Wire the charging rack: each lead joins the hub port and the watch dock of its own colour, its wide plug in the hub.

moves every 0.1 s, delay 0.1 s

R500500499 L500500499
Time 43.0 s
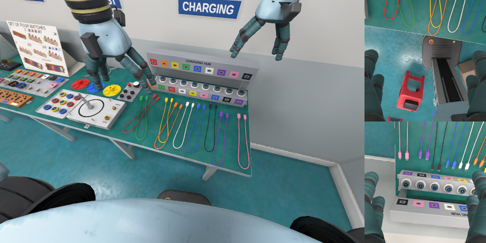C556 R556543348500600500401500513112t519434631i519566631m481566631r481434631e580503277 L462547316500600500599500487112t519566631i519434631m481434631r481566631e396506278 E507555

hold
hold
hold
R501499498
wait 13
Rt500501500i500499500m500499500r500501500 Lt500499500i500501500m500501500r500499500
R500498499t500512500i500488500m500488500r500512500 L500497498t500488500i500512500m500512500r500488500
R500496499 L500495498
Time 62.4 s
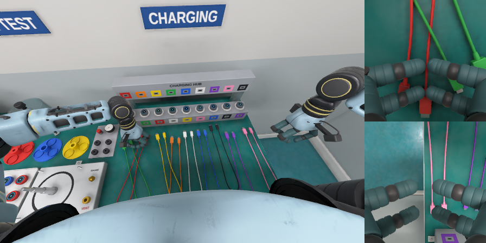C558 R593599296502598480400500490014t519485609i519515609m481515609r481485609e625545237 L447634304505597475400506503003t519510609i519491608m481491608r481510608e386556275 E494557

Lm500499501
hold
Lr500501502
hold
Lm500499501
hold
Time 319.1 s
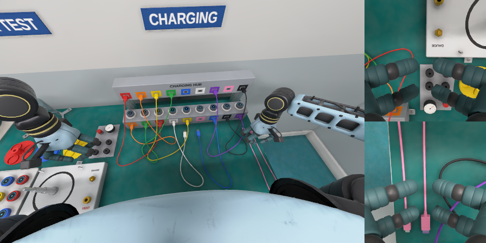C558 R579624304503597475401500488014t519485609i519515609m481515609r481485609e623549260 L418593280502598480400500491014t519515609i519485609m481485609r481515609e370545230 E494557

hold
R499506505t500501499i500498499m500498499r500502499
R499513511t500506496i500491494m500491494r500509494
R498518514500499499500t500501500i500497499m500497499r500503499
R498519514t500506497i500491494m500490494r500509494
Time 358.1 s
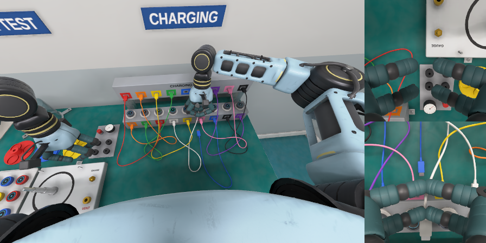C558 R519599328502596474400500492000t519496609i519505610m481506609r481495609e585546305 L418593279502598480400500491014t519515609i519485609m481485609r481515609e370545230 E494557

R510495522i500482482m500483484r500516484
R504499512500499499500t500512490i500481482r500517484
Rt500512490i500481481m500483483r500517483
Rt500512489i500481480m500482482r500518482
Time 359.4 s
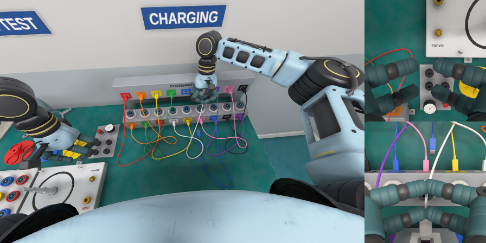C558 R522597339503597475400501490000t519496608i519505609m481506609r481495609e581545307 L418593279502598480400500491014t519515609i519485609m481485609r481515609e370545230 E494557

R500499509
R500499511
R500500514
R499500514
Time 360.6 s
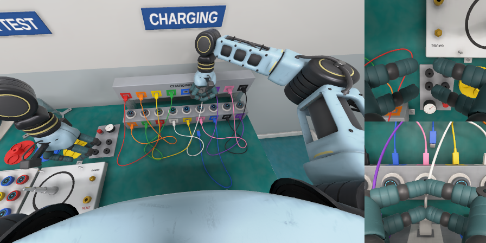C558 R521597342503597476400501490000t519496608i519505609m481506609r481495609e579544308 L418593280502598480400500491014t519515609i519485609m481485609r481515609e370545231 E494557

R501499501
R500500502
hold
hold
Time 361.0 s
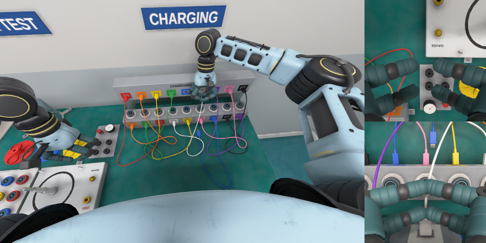C558 R521597343503597476400501490000t519496608i519505609m481506609r481495609e579545308 L418593280502598480400500491014t519515609i519485609m481485609r481515609e370545231 E494557

R501500502
hold
hold
hold
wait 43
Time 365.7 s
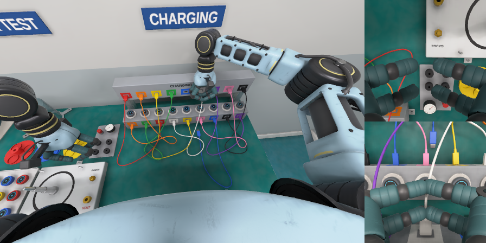C558 R521597343503597476401501490000t519496608i519505609m481506609r481495609e579545308 L418593280502598480400500491014t519515609i519485609m481485609r481515609e370545231 E494557

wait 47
Ri500480478
Rt500509492i500485484m500485485r500514485
Rt500499497i500497494m500497494r500502494
Rt500490501i500508499m500507499r500492499
Rt500490501i500510500m500510500r500490500
Rm500511502r500489502
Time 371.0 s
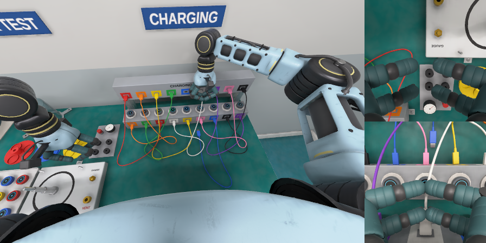C558 R521597343503597476400501490005t519488608i519510608m481510607r481490607e579544308 L418593280502598480400500491014t519515609i519485609m481485609r481515609e370545230 E494557

R501500500m500509502r500491502
Rr500497501
Rm500500501r500500501
R501499498m500498500r500502500
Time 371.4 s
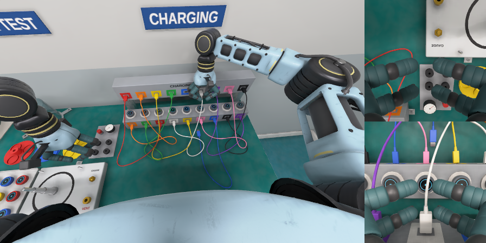C558 R521597343503597476400501490014t519485609i519515609m481518609r481483609e579544308 L418593279502598480400500491014t519515609i519485609m481485609r481515609e370545230 E494557

R501499498
R501498498
R501497497
R501494489
R502491479
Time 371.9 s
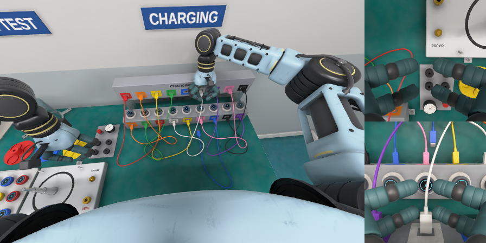C558 R521597342503597476400501490014t519485609i519515609m481516609r481485609e580544307 L418593279502598480400500491014t519515609i519485609m481485609r481515609e370545230 E494557

R502495465500501500500
R501503454
R500514448
R500520445499502501500e521507490
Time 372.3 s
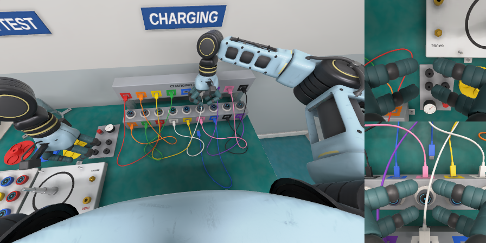C558 R521596330503597476400501491014t519485609i519515609m481516609r481485609e587545304 L418593279502598480400500491014t519515609i519485609m481485609r481515609e370545230 E494557

R500524444
R500524444499502501500
R500524445
R499524447499501501500
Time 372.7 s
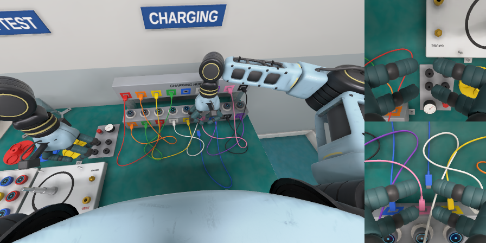C558 R521604312502597477400501493014t519485609i519515609m481516609r481485609e593548301 L418592279502598480400500491014t519515609i519485609m481485609r481515609e370545230 E494557

R499520454499501501500
R500516464
R500509478499501500500
hold
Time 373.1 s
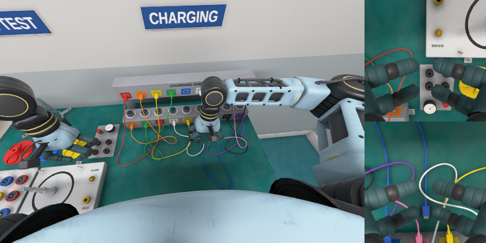C558 R520611297501597476400500494014t519485609i519515609m481516609r481485609e595551299 L418592279502598480400500491014t519515609i519485609m481485609r481515609e370545230 E494557

hold
hold
hold
R500506507500500501500i500499500m500499500
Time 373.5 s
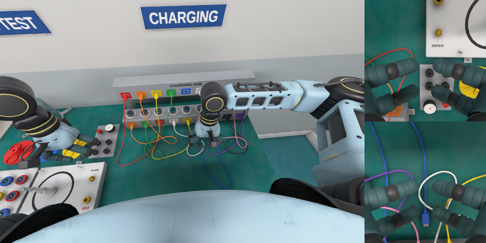C558 R520611296501597475400500494014t519485609i519515609m481516609r481485609e595551299 L418592279502598480400500491014t519515609i519485609m481485609r481515609e370545230 E494557

R500512516500499501500t500504498i500493496m500493496r500507496
R500517523500499502500t500505500i500495500m500495500r500505500
R500519525500498502500t500504497i500494496m500493496r500507496e494503503
R499520524t500509494i500488491m500487491r500513491e495504503
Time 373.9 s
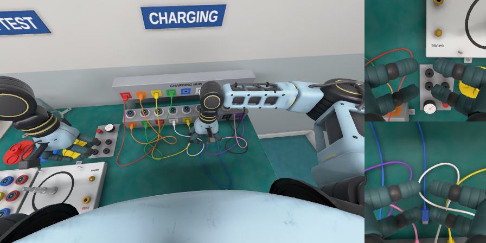C558 R520616302500597475400498493004t519489608i519510607m481510608r481490608e594553300 L418592279502598480400500491014t519515609i519485609m481485609r481515609e370545230 E494557

R500520521501499501500t500502499i500497498m500496498r500504498
R500521514t500505498i500493496m500493496r500507496
R500522507501499501500t500497504i500505505m500504504r500495504
R501522502i500505505r500496504
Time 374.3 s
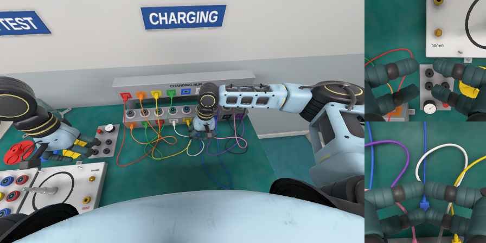C558 R520624308500597475400498492000t519493606i519506605m481506606r481494606e592556300 L418593279502598480400500491014t519515609i519485609m481485609r481515609e370545230 E494557

R501522499t500497503m500505503r500495503
R501521498m500502502r500498502
R500518498
R501514499
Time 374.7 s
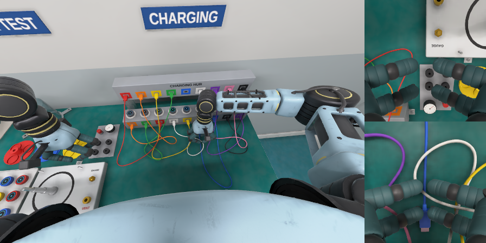C558 R520632308499597475400497492004t519490609i519510609m481510609r481490609e591559300 L418593279502598480400500491014t519515609i519485609m481485609r481515609e370545230 E494557

R501508500
R501504500
hold
hold
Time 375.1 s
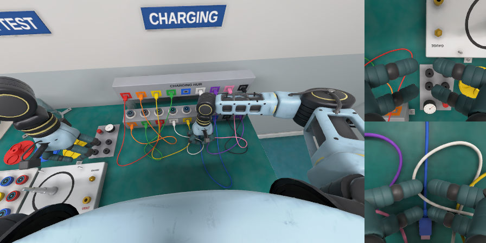C558 R520634309499597475400497492004t519490609i519510609m481510609r481490609e591560300 L418593279502598480400500491014t519515609i519485609m481485609r481515609e370545230 E494557

hold
R500500499
R500501499t500505500i500495500m500495500r500505500
hold
Rt500505500i500495500m500495500r500505500
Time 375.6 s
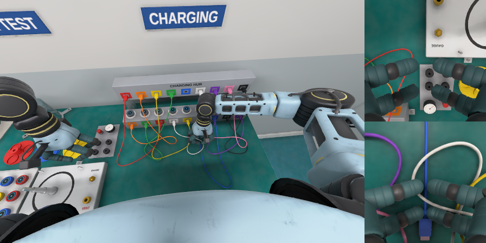C558 R520634309499597476400497492000t519493609i519508609m481507609r481492609e591560300 L418593279502598480400500491014t519515609i519485609m481485609r481515609e370545230 E494557

Rt500505500i500495500m500501500r500499500
Rt500506499i500494499m500501499
R501500499i500494499r500499499
R501499499t500503497i500495496m500496498r500504498
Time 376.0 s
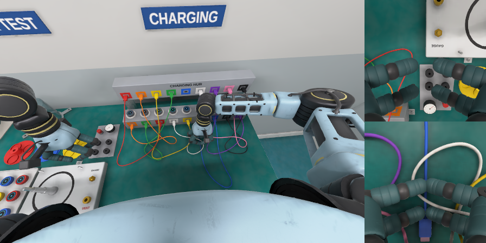C558 R520634309499597476400497492000t519496611i519507612m481508609r481492609e591560300 L418593279502598480400500491014t519515609i519485609m481485609r481515609e370545230 E494557

Rt500504496i500493494m500494497r500506497
R501498500
hold
R500497500m500495497
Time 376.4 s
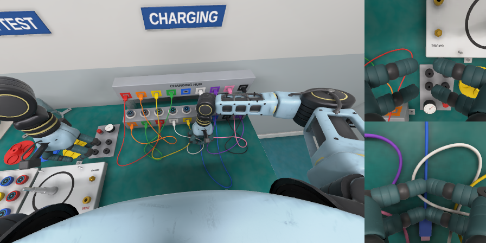C558 R520634309499597475400497492000t519495610i519506611m481506608r481494608e591560300 L418593279502598480400500491014t519515609i519485609m481485609r481515609e370545230 E494557

R500492499t500505496i500492494r500505497
R500485498500500499500m500494496r500506496
R501477498t500506495i500491493
R501472498500500498500m500493495r500507495
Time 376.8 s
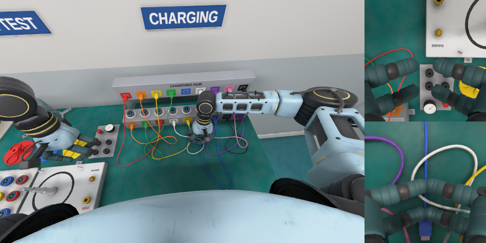C558 R520629308500597476400498492000t519496610i519506611m481506609r481494609e591559300 L418593279502598480400500491014t519515609i519485609m481485609r481515609e370545230 E494557

R501472498t500506495i500490492
R501477498500499498500m500492494r500508494e499487503
R501485499t500507494i500489491
Rm500491493r500509493
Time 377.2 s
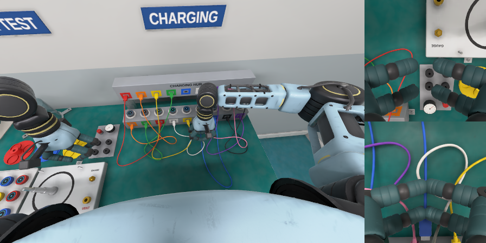C558 R520621308502597476400500491000t519496610i519506610m481506609r481494609e591555301 L418593279502598480400500491014t519515609i519485609m481485609r481515609e370545230 E494557

Ri500488490m500490492r500510492
Rt500508494
Rt500508493i500487489m500489491r500511491
hold
Rt500509493i500486488m500488490r500512490
Rt500509493
Rt500509492i500485487m500487489r500513489
Rt500510492
Ri500484486m500486488r500514488
Rt500510491i500484485m500486487r500514487
Ri500483485m500485487r500515487
Rt500511491i500483484m500485486r500515486
Rt500511490i500482483r500516485
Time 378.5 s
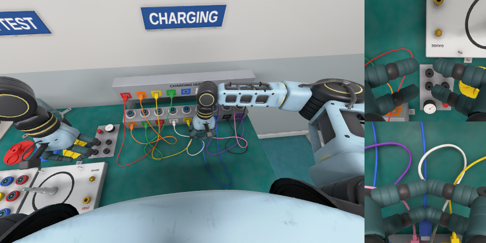C558 R520621308502597475400500491000t519496609i519506610m481505609r481494609e591554301 L418593279502598480400500491014t519515609i519485609m481485609r481515609e370545230 E494557

Rm500484485
Ri500482482m500484484r500517484
Rt500512490i500481482m500483484
Rt500512489i500481481m500483483r500517483
Ri500480480r500518482
Rm500482482
Rt500513488i500480479m500482481r500518481
Rm500481481r500519481
Rt500514487i500479478m500481480r500519480
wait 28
R501489498
R502477498
R502466499
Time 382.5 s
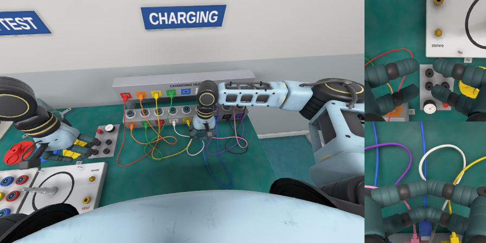C558 R520617308502597476400500491000t519497608i519506610m481505609r481494609e592553301 L418593279502598480400500491014t519515609i519485609m481485609r481515609e370545230 E494557

R499461501
R491461511
R482464522499500501500
R474469533
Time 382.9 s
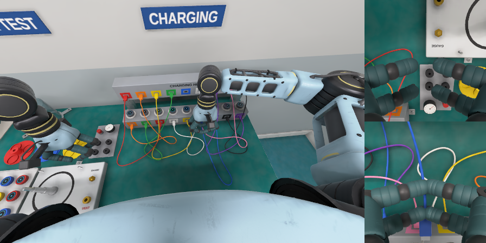C558 R517604311502597476400500491000t519497608i519506610m481505609r481494609e589548303 L418593279502598480400500491014t519515609i519485609m481485609r481515609e370545230 E494557

R470474538
R472481541e462491516
R476488540500500501500e464492512
R484496536
